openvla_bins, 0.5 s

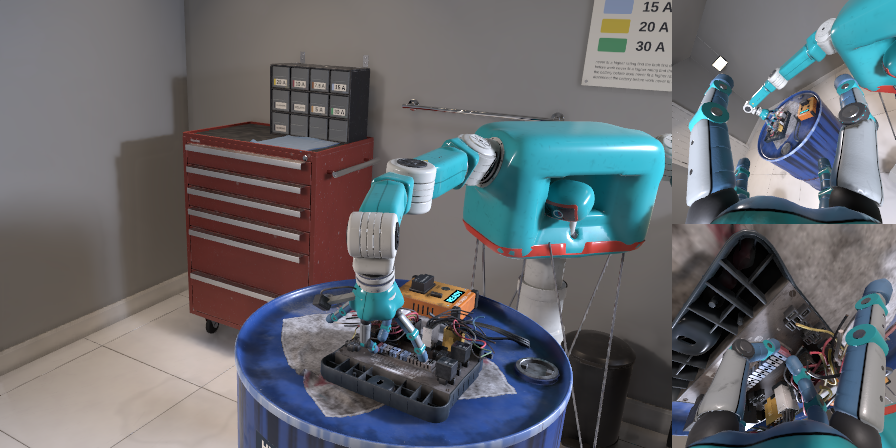R 70 194 1005, 7 83 55, 53 -50 69, 14, tips 0 -15 123, 94 0 111, 0 12 122, -80 0 119. L 708 -119 1112, -99 2 16, 15 -33 93, 126, tips 0 73 123, 73 0 123, 0 -73 123, -73 0 123. Camera 1397, 4 -95 -30

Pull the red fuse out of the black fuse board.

128 130 129 124 132 124 37 128 128 128 128 128 128 128 128 128 128 128 128 128 128 128 128 128 128 255 128 128 128 128 128 128 128 128 128 128 128 128
